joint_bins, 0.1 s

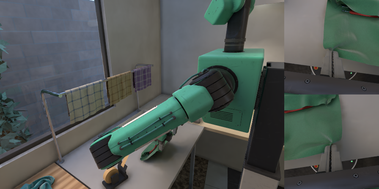R joints 12 19 -56 129 15 -114 62, 334 -60 132, 15 0 -99, 2 -100 0, 2. L joints 55 40 -99 134 40 -89 98, 332 124 131, 16 0 -99, 1 -100 0, 2. Torso joints 793. Base. Camera -40 773 730, 56 -75 -34, -81 -58 -5

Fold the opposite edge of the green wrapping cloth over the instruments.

139 130 125 126 139 128 134 0 132 129 132 127 135 128 124 3 128 128 128 128
